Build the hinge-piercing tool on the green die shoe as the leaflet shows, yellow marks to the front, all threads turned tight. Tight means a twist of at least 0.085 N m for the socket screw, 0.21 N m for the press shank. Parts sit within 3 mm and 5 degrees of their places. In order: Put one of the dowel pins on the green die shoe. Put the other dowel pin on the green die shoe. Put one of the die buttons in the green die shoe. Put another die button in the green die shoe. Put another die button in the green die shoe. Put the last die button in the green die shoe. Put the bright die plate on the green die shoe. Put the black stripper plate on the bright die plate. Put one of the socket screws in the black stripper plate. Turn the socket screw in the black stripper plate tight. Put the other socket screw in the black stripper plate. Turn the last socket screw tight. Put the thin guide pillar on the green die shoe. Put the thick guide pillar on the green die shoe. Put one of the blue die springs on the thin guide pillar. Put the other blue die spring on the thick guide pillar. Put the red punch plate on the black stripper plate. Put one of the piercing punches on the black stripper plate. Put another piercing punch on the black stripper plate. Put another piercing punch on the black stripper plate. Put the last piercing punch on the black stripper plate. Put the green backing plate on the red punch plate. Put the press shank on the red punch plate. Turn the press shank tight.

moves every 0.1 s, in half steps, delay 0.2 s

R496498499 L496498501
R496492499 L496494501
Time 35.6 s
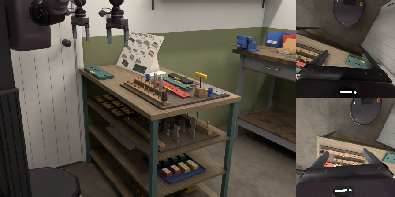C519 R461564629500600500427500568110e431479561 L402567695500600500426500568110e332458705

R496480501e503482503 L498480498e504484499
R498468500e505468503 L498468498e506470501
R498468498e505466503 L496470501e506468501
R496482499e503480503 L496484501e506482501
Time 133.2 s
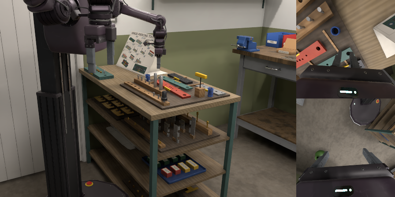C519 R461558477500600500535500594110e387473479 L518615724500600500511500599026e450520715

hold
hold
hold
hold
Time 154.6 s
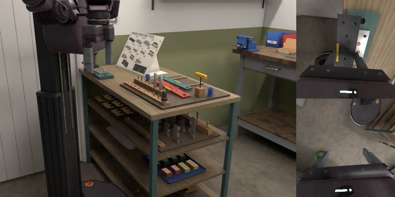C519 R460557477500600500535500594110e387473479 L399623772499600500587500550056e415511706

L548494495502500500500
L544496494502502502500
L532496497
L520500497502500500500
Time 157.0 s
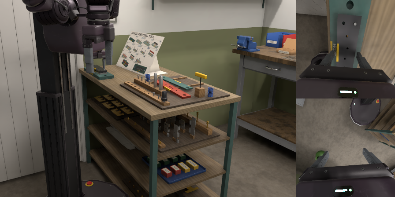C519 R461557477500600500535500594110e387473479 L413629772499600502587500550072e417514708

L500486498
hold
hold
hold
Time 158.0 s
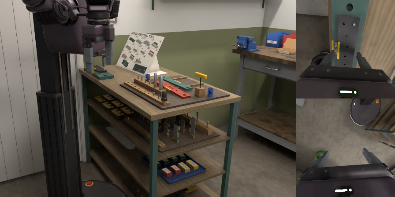C519 R461556477500600500535500594110e387472479 L413625772499600502587500550072e417509707

R500452498e498456502 L500450498e498452498
R500456498e500458502 L500454498e500456498
R500462498e500462500 L500460498e500462500
R500464498e500462498 L500462500e500464500
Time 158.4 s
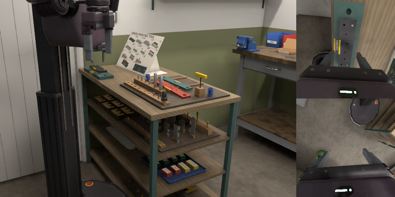C519 R461546477500600500535500594110e387462479 L413615771499600502587500550072e417499707

R500466498e500462498 L500464500e500464500
R498476498e501466496 L498474498e502472502
R498490498
hold
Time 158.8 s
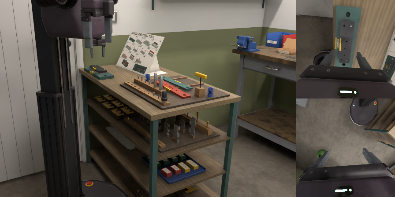C519 R461538477500600500535500594110e387454479 L413607772499600502587500550072e417492707

hold
hold
hold
B500500501
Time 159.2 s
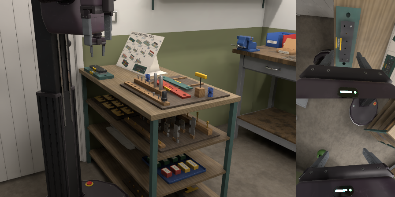C519 R460538477500600500535500594110e387453479 L413606772499600502587500550072e417492707

B500500507
B500501518
B499502531
L500498500 B499503542
B499503552
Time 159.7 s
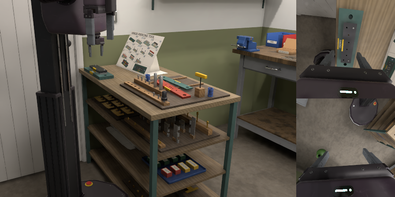C519 R465538479500600500531500595110e393453478 L406606771499600502585500553072e411492708

B499503560
B499504567
R500500498 B499504572
B498504575
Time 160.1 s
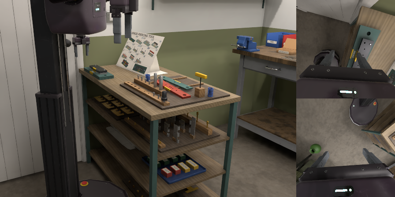C519 R483537491500600500515500599110e414453478 L377606769499600501575500566072e391491707

B498504576
B499504574
B499504570
B498504565
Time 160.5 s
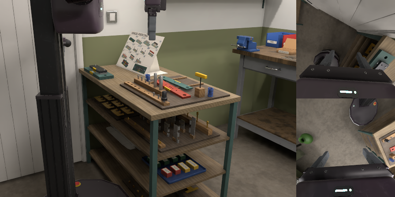C519 R505537512500600500492500600110e441453483 L337606758498600501558500582072e365491700

B499503557
B499502549
B499502538
B499502527
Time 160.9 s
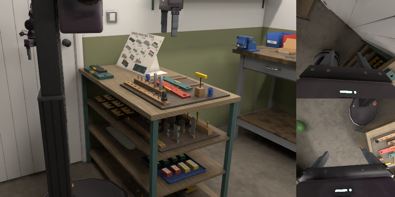C519 R519537532500600500473500596110e460453491 L307606742498600501541500591072e347491691

B500501515
hold
hold
hold
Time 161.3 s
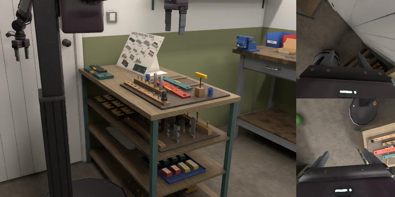C519 R523537540500600500466500594110e466453494 L297606735498600501534500594072e341491688

hold
hold
hold
L518500490500500500460
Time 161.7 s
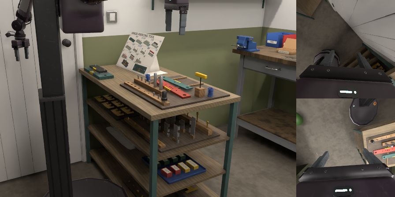C519 R523537540500600500466500594110e466453494 L297606735498600501534500594072e341491688

L540502478500500500460
L568502464500500500460
L592502454e493456459
L605502449500500500466e505440478
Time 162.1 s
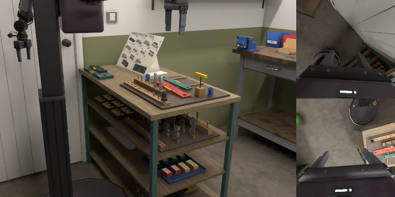C519 R523537540500600500466500594110e466453494 L305607731498600500534500594058e340487683

L611504446e516436498
L611508446e521444512
L611508446500502498500e530450530
L611506446e540454548
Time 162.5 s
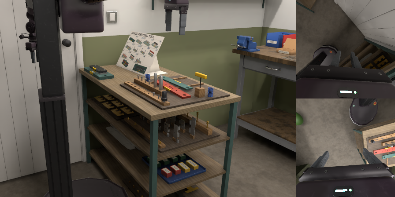C519 R523538540500600500466500594110e466453494 L329608719497600501534500594031e343474681

L611506446e550462565
L611506446e556474575
L609508446e562488582
L608508444500500498500e547504563
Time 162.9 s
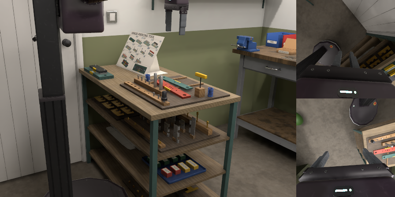C519 R523537540500600500466500594110e466453494 L354609708498600501535500594024e353465695

L608508444e521516538
L607506447e506528527
L609506446
L607506447
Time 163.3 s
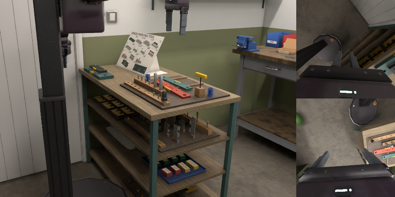C519 R523537540500600500466500594110e466453494 L378611696498600500535500594024e360469705

L607506447e539562561
L609506446e555578569
L609508446
L609506446500500498500
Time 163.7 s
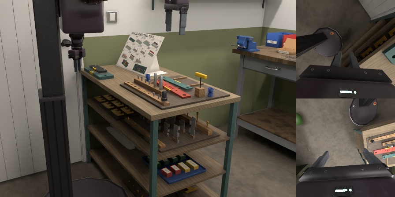C519 R523538540500600500466500594110e466453494 L402613684498600500535500594024e367483718

L609506446
L609506446
L609506446500500500500
L607506447
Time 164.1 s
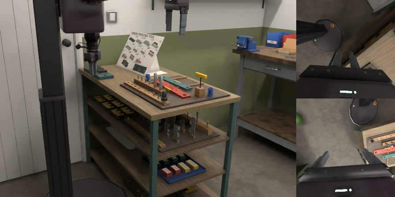C519 R523537540500600500466500594110e466453494 L427614672500600500536500593024e393507730

L606506445e669562478
L606506445e659540461
L606506445e637530452
L606504445e615524445
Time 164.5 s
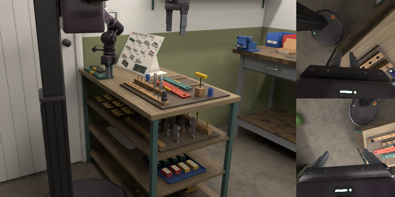C519 R523538540500600500466500594110e465453494 L452616661500600500536500593024e429521727

L606504445e602514442
L607506447e600496436
L607506447500502498500e592490434
L607506449
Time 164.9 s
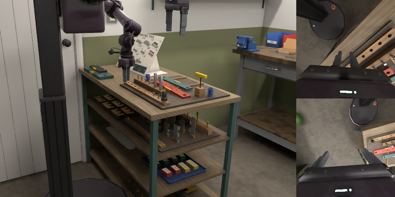C519 R523538540500600500466500594110e465453494 L476617648499600500535500594024e453524714

L603504450
L590504455
L573502463
L550502476
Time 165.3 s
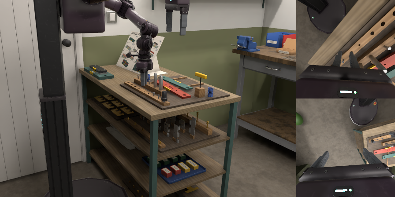C519 R523538539500600500466500594110e465453494 L499619637499600500536500593024e467524699

L532500487
L513500495
L502498500
hold
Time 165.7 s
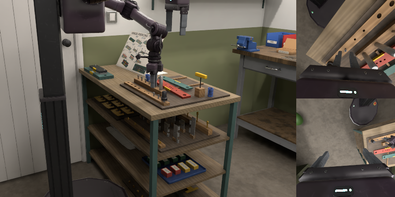C519 R523538540500600500466500594110e465453494 L507619633500600500536500593024e471524692

hold
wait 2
L497500503
L495500503
L495500503
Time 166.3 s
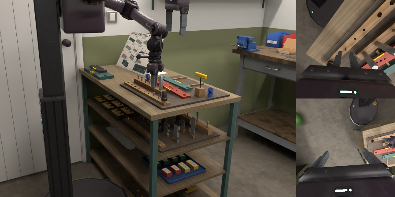C519 R523538540500600500466500594110e465453494 L508619633500600500536500593024e471524692

hold
hold
L498518500
L498536498
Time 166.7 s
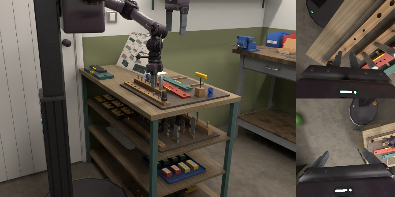C519 R523538540500600500466500594110e465453494 L507619634500600500536500593024e471524693

L500538498
L500532500500500500476
L498518500
L496504501
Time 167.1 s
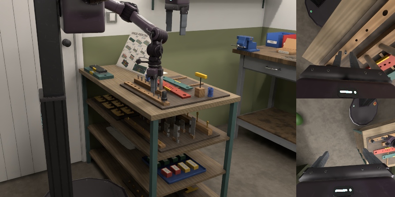C519 R523538540500600500466500594110e465453494 L508627633500600500536500593024e471528690

hold
hold
hold
L498496500
L498486500e506486501
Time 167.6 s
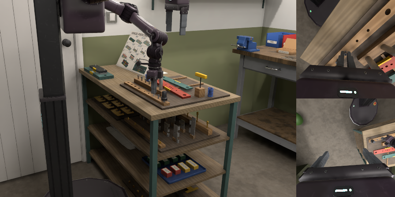C519 R523538540500600500466500594110e465453494 L507628633500600500536500593009e471528690

L497474503
L495462505
L490456510500498500500
L477460532500488500500
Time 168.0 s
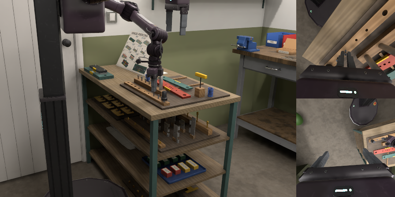C519 R523538540500600500466500594110e465454494 L507621634500600500536500593009e471525692

L458470559500476500500e475468559
L441484583500466500500e454468578
L428494599500462500500e431482586
L423498604500460500500
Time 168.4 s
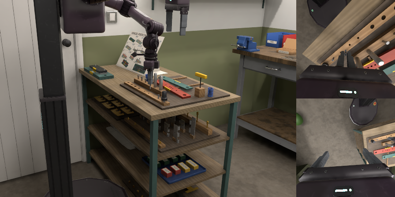C519 R523538539500600500466500594110e465454494 L499616645500600500520500598009e465520704

L425498603500460500500
L427496601500460500500
L425498601500460502500
L425498603500460502500
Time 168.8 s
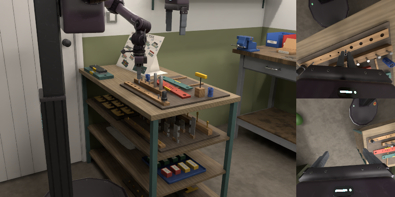C519 R523538540500600500466500594110e465454494 L483616668501600500489500599009e443517723

L425498603500460500500
L425498603500460500500
L427498603500460500500
L427496601500460500500
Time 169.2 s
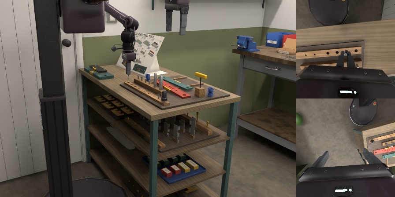C519 R523538540500600500466500594110e465454494 L467615691500600500459500591009e415511732

L427496601500460500500
L427498603502460500500
L425498603502460500500
L427496601500460500500
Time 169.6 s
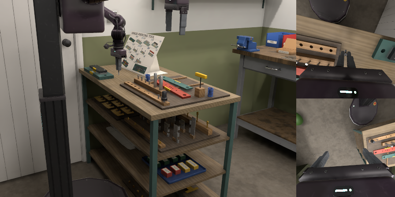C519 R523538540500600500466500594110e465453494 L451615714500600500433500575009e392503730

L427496601500460500500
L427498601500460500500e451482483
L427498601500460500500
L429496601502460500500
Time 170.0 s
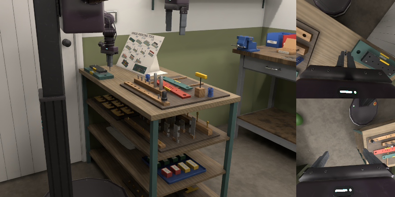C519 R523538540500600500466500594110e465454494 L434614736500600500414500551009e378497726

L425496601502460500500
L427496601500460500500
L427496601500460500500
L427498601502460502500
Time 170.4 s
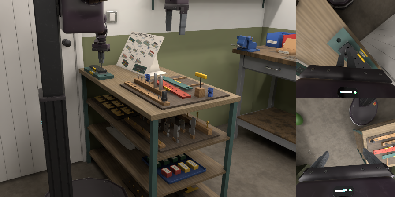C519 R523537540500600500466500594110e465454494 L418614759500600500402500522009e375495724

L428496597502460502500
L438496586500464500500
L447496572500470500500
L463496552502480500500
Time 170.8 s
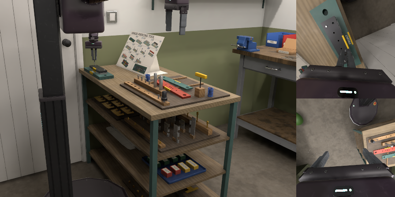C519 R523537540500600500466500594110e465454494 L403614781500600500400500492009e379497726

L476496530502488500500
L487496513502494502500
hold
L499498496500500500500
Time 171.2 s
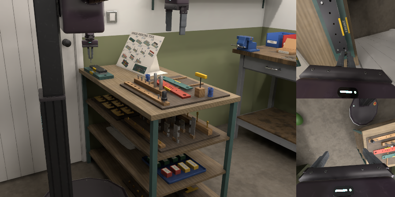C519 R523537540500600500466500594110e465454494 L397613789500600500402500481009e383499728

hold
hold
hold
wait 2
L501496494
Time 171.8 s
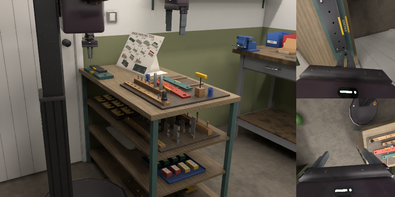C519 R523537540500600500466500594110e465454494 L397613789500600500402500481009e383500728

hold
hold
L498498498
hold
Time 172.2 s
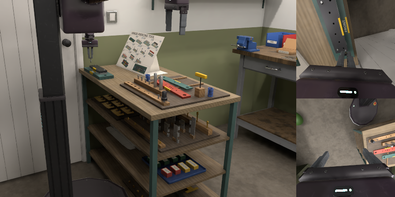C519 R523537540500600500466500594110e465454494 L397613789500600500402500481009e383499728

L500504498500496500500
L504512499500486500500
L508518500500480500500
L510522500500480500500
L506520501500484500500
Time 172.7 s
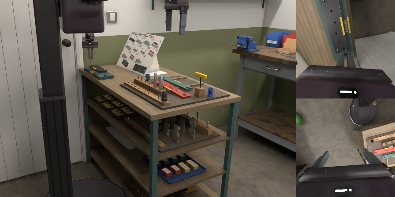C519 R523537540500600500466500594110e465454494 L398616789500600500404500473009e385501729

L504514499
L499514496
L497520497502500500500
L498524498
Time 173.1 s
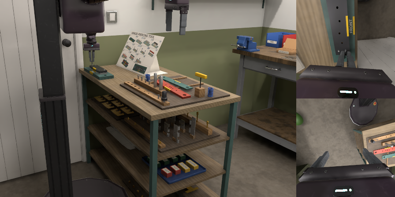C519 R523537540500600500466500594110e465454494 L399620789500600500406500466009e389503730

L500526498
L500520498
hold
L500502498
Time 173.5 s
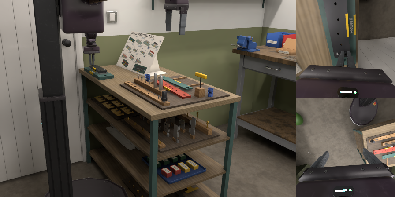C519 R523537540500600500466500594110e465454494 L399626789500600500406500466009e392506730

hold
hold
L500500498
L500500498500508500500
L500500498500550500500
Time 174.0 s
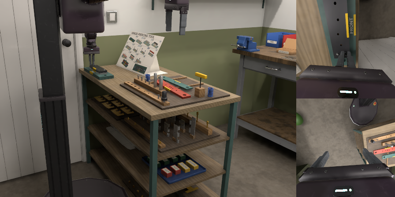C519 R523538540500600500466500594110e465454494 L399626789500600500406500466009e392506730

L500500498500594500500
L498500498500614500500
L498500498500618500500
L498500498500618500500
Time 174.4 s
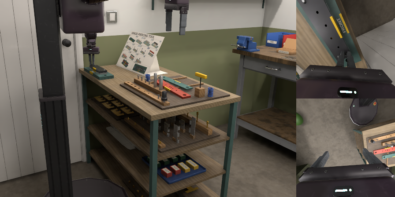C519 R523538540500600500466500594110e465454494 L399626789500600500403500524009e392506730

L498500498500618500500
L498500498502618500500
L498500498502620500500
L498500498500620500500
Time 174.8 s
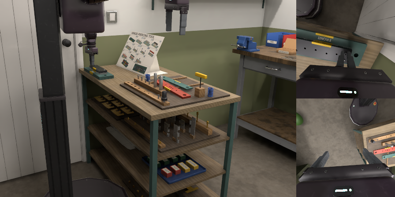C519 R523538540500600500466500594110e465454494 L400626789500600500457500591009e392506730

L496500499500618502500
L496500499502618502500
L496500499502618500500
L496500501500618500500
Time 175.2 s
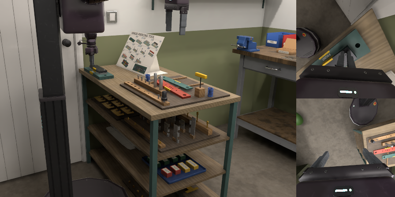C519 R523538540500600500466500594110e465454494 L399626789500600500545500589009e392506730

L496500501500618500500
L498500500502618500500
L498500500502620500500
L498500500502620500500
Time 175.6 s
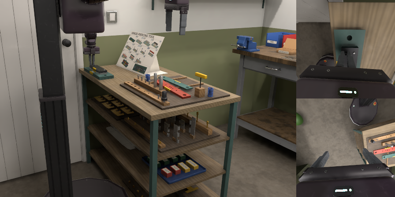C519 R523538540500600500466500594110e465454494 L399626789500600500598500521009e392506730

L498500500502618500500
L498500500502618500500
L498500500500618500500
L498500500500618500500
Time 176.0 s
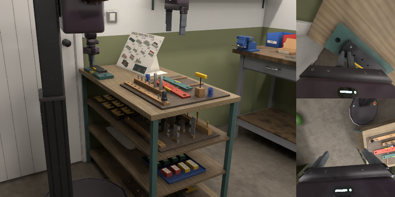C519 R523538540500600500466500594110e465454494 L399626789500600500578500437009e392506730

L498500500502618500500
L500500500502618500500
L500500500500612500510
L500500498500570500507
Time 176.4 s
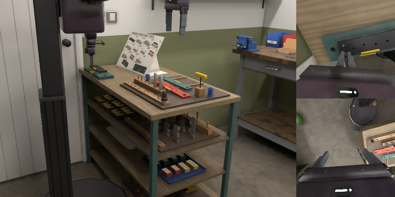C519 R523538540500600500466500594110e465454494 L399626789500600500500500400009e392505730

L500500498500524500500
hold
hold
hold
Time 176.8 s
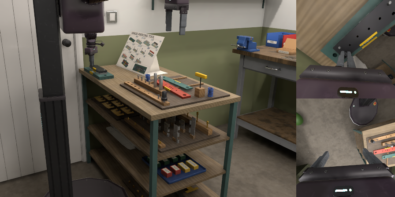C519 R523537540500600500466500594110e465454494 L399626789500600500469500405019e392506730

hold
hold
hold
L500496498500450500500
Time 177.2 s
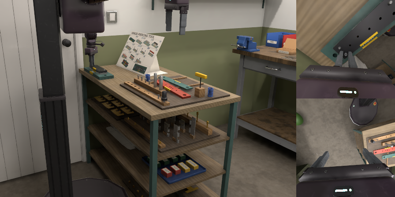C519 R523537540500600500466500594110e465454494 L399626789500600500469500405016e392506730

L500498498500400500500
L498498498500386500500
L498498498502384500500
L500496498502382500500
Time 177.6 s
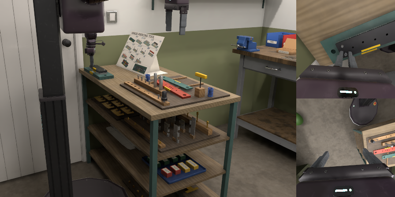C519 R523537540500600500466500594110e465454494 L399626789500600500538500407016e392506730

L499496496500382500500
L499498496500384500500
L500498498500384500500
L498498498500382500500
